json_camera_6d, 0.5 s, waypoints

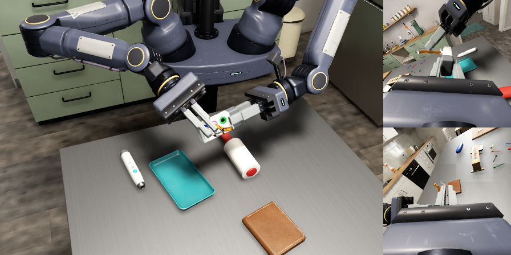R 37 4 739, 65 70 -28, -75 65 -11, 7. L 91 -23 812, -88 43 -21, -32 -21 92, 26. Camera 710, 1 -72 -69
{"right": {"position": [0.037, 0.004, 0.739], "rotation": [-0.105, -0.279, -0.954, -0.750, 0.652, -0.108], "gripper": 0.007}, "left": {"position": [0.091, -0.023, 0.812], "rotation": [-0.351, -0.879, -0.323, -0.321, -0.212, 0.923], "gripper": 0.026}}

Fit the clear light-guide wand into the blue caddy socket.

{"right": {"position": [0.035, 0.000, 0.754], "rotation": [-0.020, -0.322, -0.947, -0.831, 0.532, -0.164], "gripper": 0.000}, "left": {"position": [0.093, -0.022, 0.809], "rotation": [-0.347, -0.879, -0.327, -0.376, -0.189, 0.907], "gripper": 0.000}}
